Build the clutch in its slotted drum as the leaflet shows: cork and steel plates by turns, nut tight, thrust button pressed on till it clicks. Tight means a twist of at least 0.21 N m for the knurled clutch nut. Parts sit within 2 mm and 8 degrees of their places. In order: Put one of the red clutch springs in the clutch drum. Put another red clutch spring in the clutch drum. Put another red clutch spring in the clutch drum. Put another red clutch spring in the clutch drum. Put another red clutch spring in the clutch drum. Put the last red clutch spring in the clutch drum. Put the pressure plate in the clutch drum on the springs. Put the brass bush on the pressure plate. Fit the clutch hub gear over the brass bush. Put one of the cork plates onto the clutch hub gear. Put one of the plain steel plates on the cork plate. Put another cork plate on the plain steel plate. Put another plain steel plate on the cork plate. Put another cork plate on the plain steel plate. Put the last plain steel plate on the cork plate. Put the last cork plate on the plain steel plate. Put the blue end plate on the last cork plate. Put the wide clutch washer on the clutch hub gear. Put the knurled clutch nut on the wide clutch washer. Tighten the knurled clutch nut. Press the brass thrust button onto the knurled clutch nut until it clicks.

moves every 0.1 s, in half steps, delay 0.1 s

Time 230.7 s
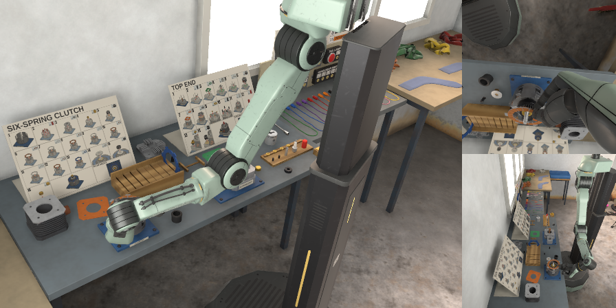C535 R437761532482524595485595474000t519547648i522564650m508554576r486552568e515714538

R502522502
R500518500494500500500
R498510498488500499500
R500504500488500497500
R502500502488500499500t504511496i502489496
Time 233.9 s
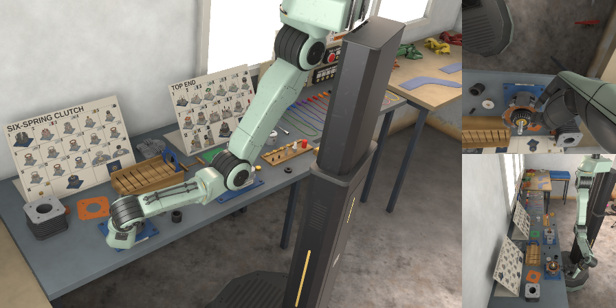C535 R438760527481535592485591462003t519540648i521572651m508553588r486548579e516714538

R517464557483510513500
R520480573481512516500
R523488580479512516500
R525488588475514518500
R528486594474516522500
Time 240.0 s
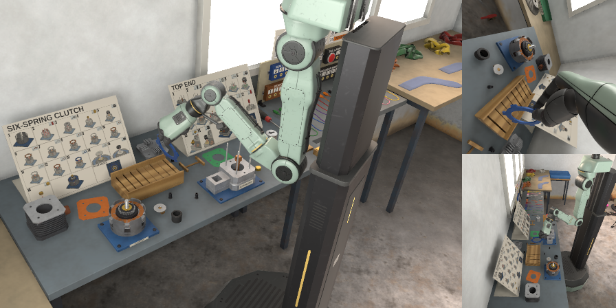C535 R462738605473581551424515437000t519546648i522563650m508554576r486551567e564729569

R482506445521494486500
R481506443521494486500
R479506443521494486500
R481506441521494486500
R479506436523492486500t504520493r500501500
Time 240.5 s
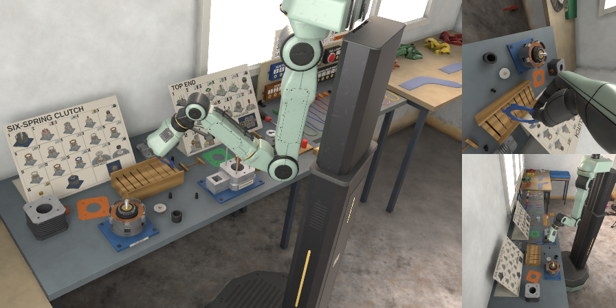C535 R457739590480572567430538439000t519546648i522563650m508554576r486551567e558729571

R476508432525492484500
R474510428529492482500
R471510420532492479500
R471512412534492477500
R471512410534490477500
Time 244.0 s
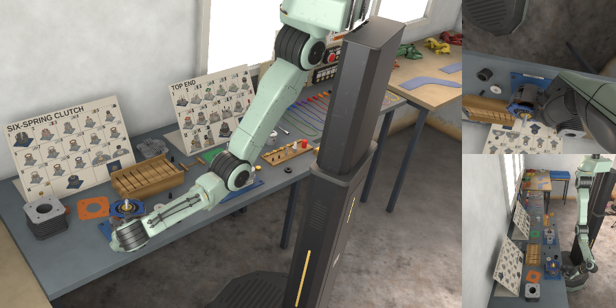C535 R437765532475509597484598487000t519545649i522564650m508554576r486552567e515712535

Rt500499500i500500499
Rt501497500i500502500
Rt501496500i500504500
Rt500497500
Rt500499500i500503499
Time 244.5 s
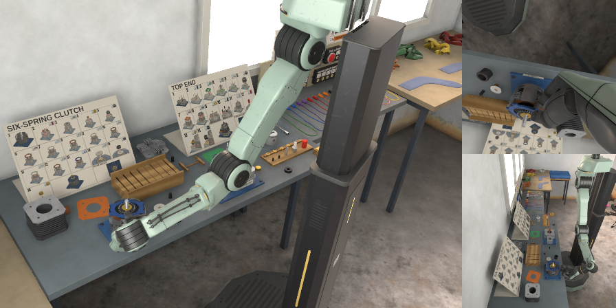C535 R437765532475508597484598487001t520541649i522568650m508554576r486552567e515712534

R500500500
R500500498t500501500
R502500494i499501500
R501502490i499500500
R501500488
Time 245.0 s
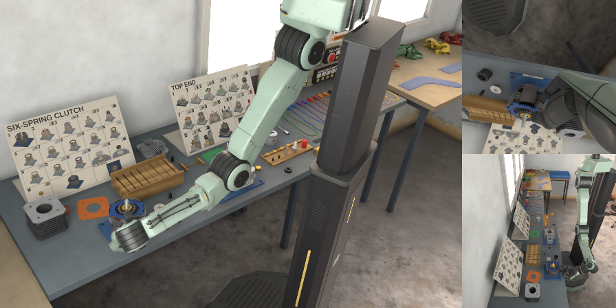C535 R438765531475508597484598487002t520541649i522570649m508554576r486552567e515712533

R503500486i500499501
R503500484t500499500i500501501m500500502r500499503
R503498484i500501500m500498508r500499506
R503496488m500499505r500499506
R502498494m500499508r500499506
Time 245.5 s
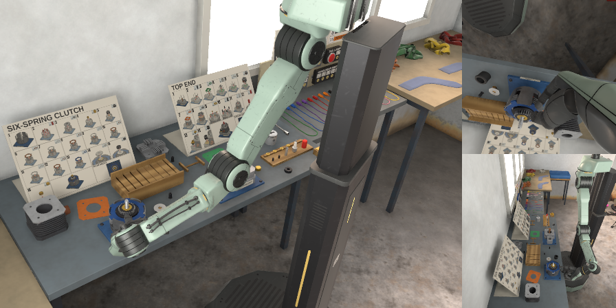C535 R438765527475508597484598487003t520540649i521571650m508553581r486551571e514710531

Rm500500506r500499506
Rm500500506r500498505
Rr500498504
R500496500t500499499i500502500m500500502
R500478500t500495499i499505500
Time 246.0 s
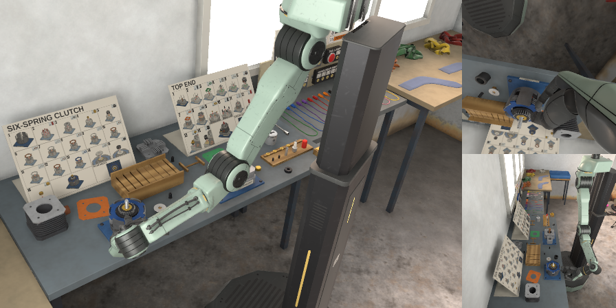C535 R438765526475508597484598487003t520540649i521572650m508553588r486548579e514710530

R498460502496502498500t500492500i499509500
R491462507482510495500
R481472512469520492500
R475480516461528491500
R471486518455532492500
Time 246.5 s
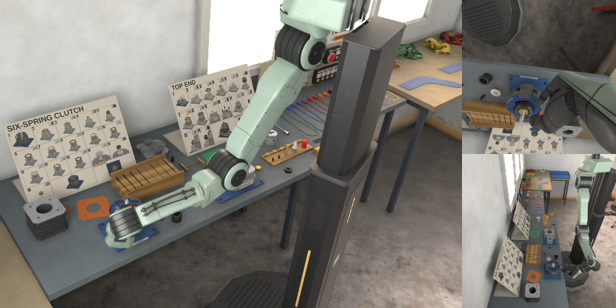C535 R437757528483522596486596475015t520533649i521580650m508553589r486548580e512710534

R472488520451532494500
R474486520452530498500
R474488522452530502500
R474490524452530504500
R476490524452530506500
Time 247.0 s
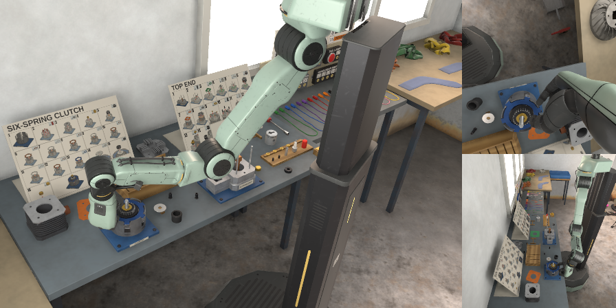C535 R430756532510563577477577440015t520532649i521581650m508553589r486548580e503709544

R476490524455532510500
R478492526455532514500
R480494526455530516500
R480494526455530520500
R482498524459528519500
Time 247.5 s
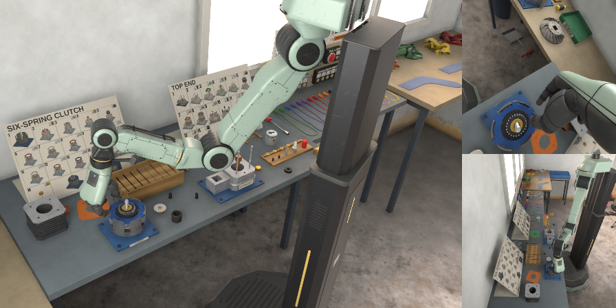C535 R423754537518593533448537423015t520532649i521581650m508553589r486548580e507715562

R489526517471520514500
R493554509485512509500
R498560504
R500550500
R500528498
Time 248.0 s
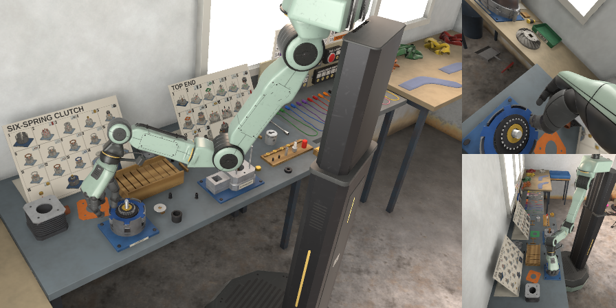C535 R421764540512598513435518426015t520532649i521581650m508553589r486548580e514719567

R502508500
Rt500498500
hold
Rt500497500
R502502502
R506502502t500496500
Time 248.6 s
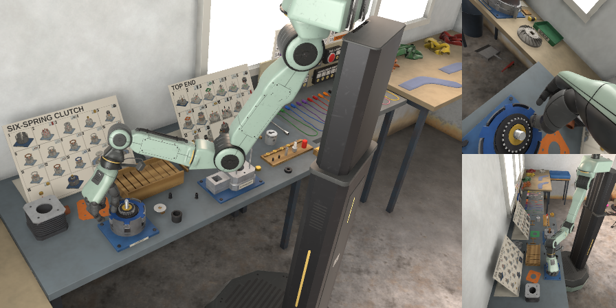C535 R421766539512598514435518426014t519533648i521581650m508553589r486548580e514719567

R508502503t501496501
Rt501495501
R508502503t502494502
R508504503t502493502
Rt502492502
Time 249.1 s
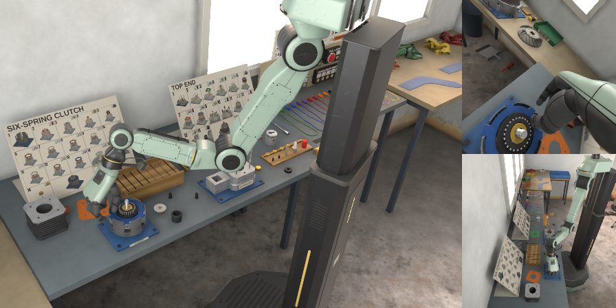C535 R422766540511598513435518426012t518535648i521581650m508553589r486548580e515720567

R506504502
Rt503490502
hold
Rt503489502
R504500502t504489502
R502494500t504488502
R498486500t504488502
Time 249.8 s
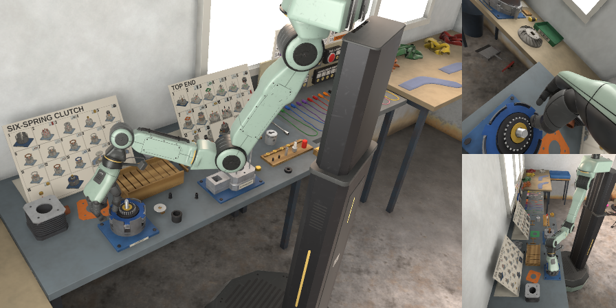C535 R422765540511598514435518426017t520530649i521581650m508553589r486548580e515720567

R496476498t502495500
R498464500t501498500
R500450500t499499499i499502500
R502436502498500500500t498499499i499506500
R509432507498498500500t498496499i499509500
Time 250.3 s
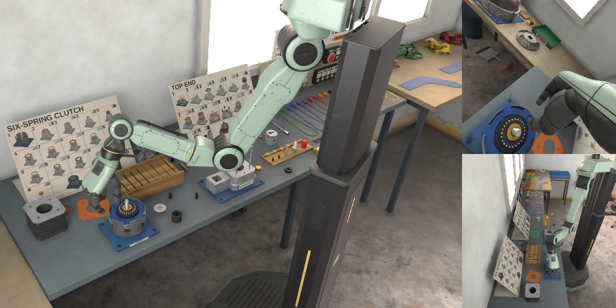C535 R422753540511599513435517426023t521525649i520583650m508553589r486548580e512719567

R531456532494488500500t499494500i500511500
R557486556490478503500t500493500i500509500
R572506570490474503500t500495500
R576516574490472505500
R578520574489470509500
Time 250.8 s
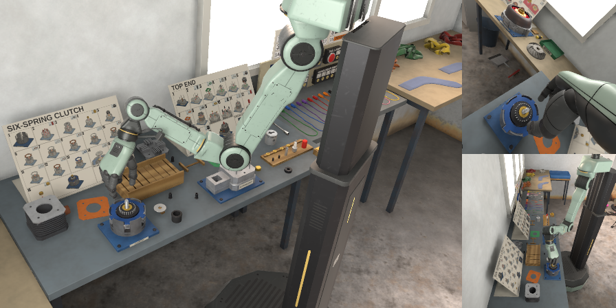C535 R437749554505600507450508414037t520518649i520595650m508553589r486548580e523723574

R578520574489468511500
R576522574491470513500
R572528570491472513500
R557546556492478505500
R537566537496486494500
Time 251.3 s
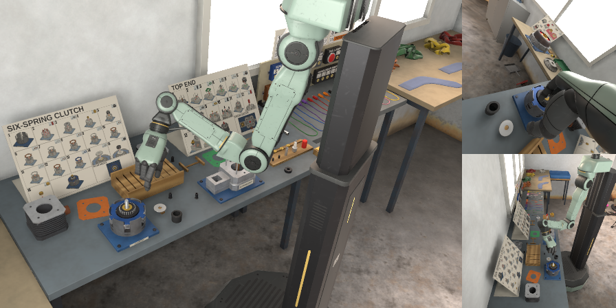C535 R456756572492600496474494404037t520518649i520595650m508553589r486548580e540727578

R516582519499492486500
R502586506501496482500
R498570500501500486500
R500548500501500492500
R500524500
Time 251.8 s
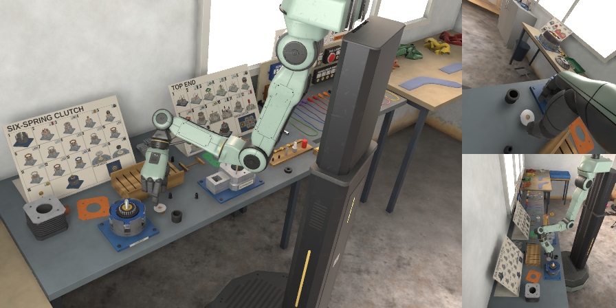C535 R458775574504600495477496403037t520518649i520595650m508553589r486548580e538727579

R502506500
hold
hold
R498512500t500503500i500498500
R498526502t500504500
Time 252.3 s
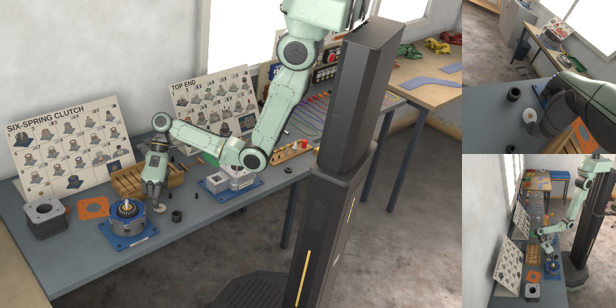C535 R458778574505600496477497403036t520518649i520594650m508553589r486548580e538727579

R500534502t500507500i500494500m500500498r500500498
R500534500t500501500i500498500m499500500r500501500
R500530500t500503500i500496500
R500524500t500498500i500501500m500500501r500500501
R500514500
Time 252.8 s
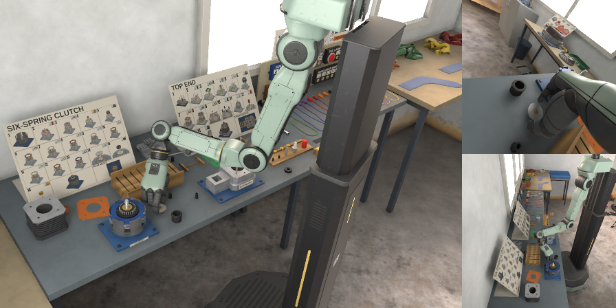C535 R458786575505600495477497403029t520523649i520590650m507553589r486549579e538727579

hold
Rt500501500i500498500
Rt500504500i500495500
hold
Rt500504500i500495500
Rt500504500i500495500
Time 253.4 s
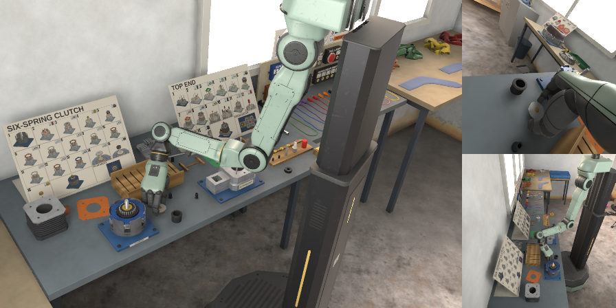C535 R458787575505600496477497403027t520524649i520587650m508553589r486548580e538727579

Ri500495500
Rt499500500i499500500
Rt500503499i500497499
Rt500507499i501493499m500500497r500500497
Rt500511498i501490498m500500496r500500496
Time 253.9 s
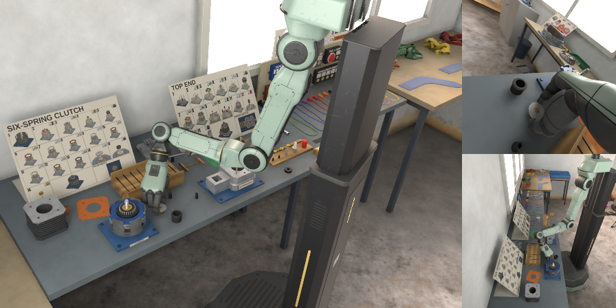C535 R458787575505600496477497403025t520525649i520585650m508553589r486548580e538727579

Ri501491498
Rt500511498i501491498m500500496r500500497
Rm500500496r500500497
Rr500500497
Rm500500496r500501497
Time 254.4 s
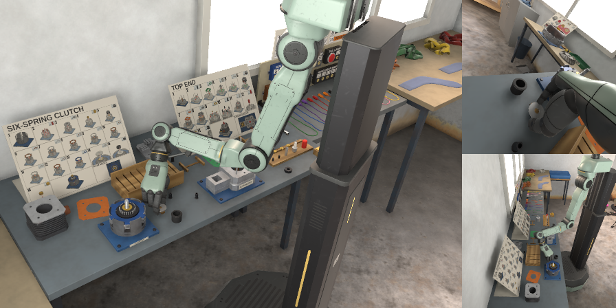C535 R458787575505600496477497403023t520526648i520583650m508553583r486548574e538727579

R500498500m500500496r500501497
R500482500
R500460500m500500497r500501497
R500440498
R496426494t501511498m500501498r500501498
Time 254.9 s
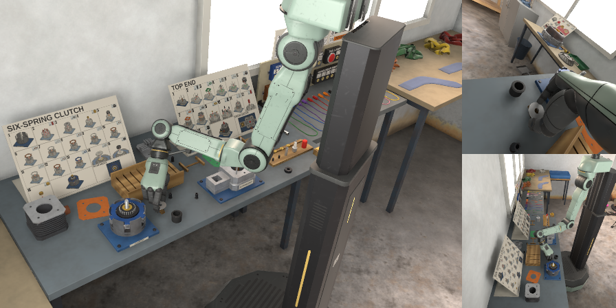C535 R458781575504600496477497403023t519526648i520583650m508553578r486550570e538727579

R482424481
R469432464m500501499r500502499
R458442451500498500500
R449446444
R449448440
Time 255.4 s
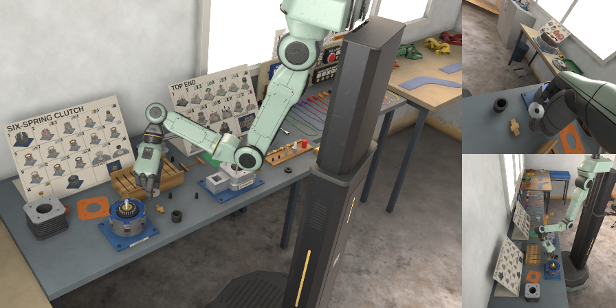C535 R452764567504600496478497403023t519526648i520583650m508554576r486552568e532726579

R449448440498498500500
R449448442
R451454444498498502500
R462482457
R478510474
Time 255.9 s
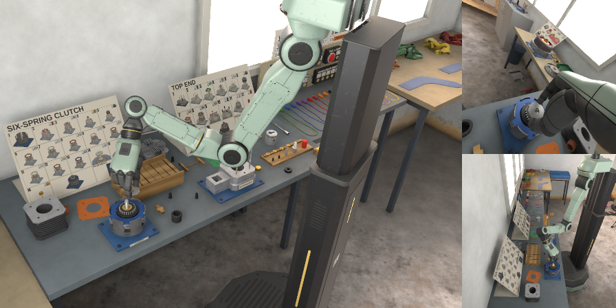C535 R436749550504600496480497402023t519526648i520583650m508554576r486552568e516720575

R491528489
R498532498
R500520502
R500506502
hold
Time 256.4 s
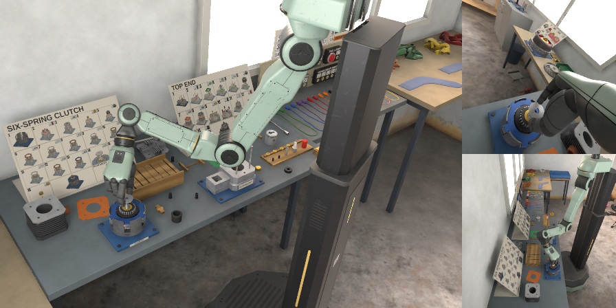C535 R434755547504600496480497402023t520526648i520583650m508554576r486552568e516720575

hold
R502508500
R502518500
R502526500
R500526500
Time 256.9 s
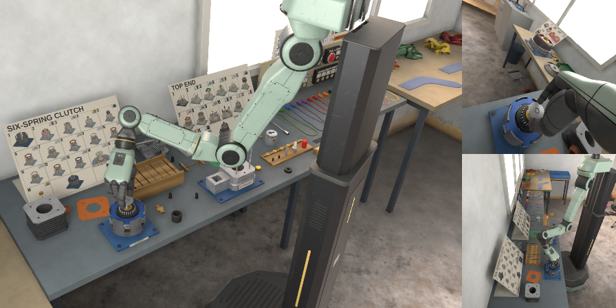C535 R434759547503600496480496402023t520526648i520583650m508554576r486552568e517721575

R500522500
R500514500
R502508500
hold
hold
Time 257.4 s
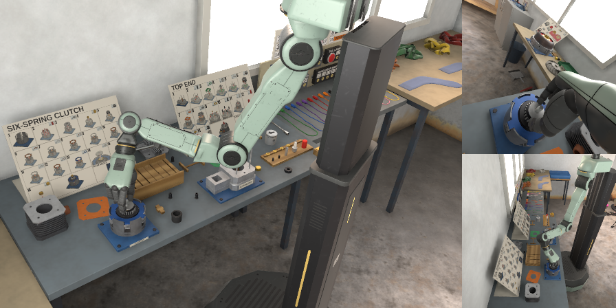C535 R435762547503600496480496402023t519526648i520583650m508554576r486552568e518721575

hold
Rt501508499i501493499
Rt500503500i500498500
Rt500499500i500501500
hold
Rt500499500
Rt500499500i500501500
Rt500497500i500503500
Rt500493500i500509500m500499504r500498503
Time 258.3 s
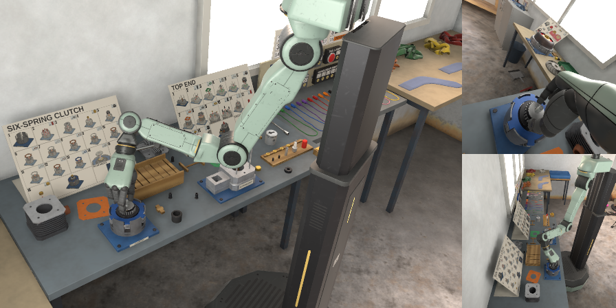C535 R435762547503600496480497402026t519524648i520585650m508554576r486552568e518721575

Rt500492500i500508500m500499507r500497507
Rt500496500i500505500m500500507r500497508
Rm500500507r500498508
Rt500501500m500500506
R500496500m500499506r500500503
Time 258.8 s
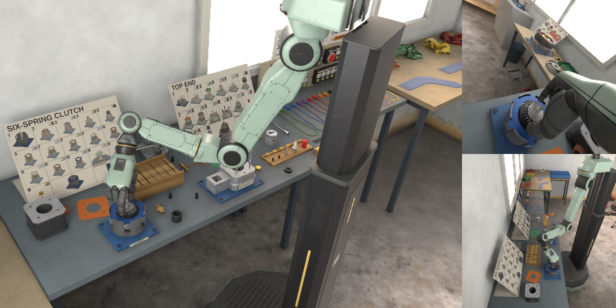C535 R435762547503600496480496402036t519518648i520593650m508553585r486548577e518721575

R500478500r500500502
R500454500t500502500i500498500
R500436500t500505500i500495500
R500428506
R501440534502510498500t500504500i500496500
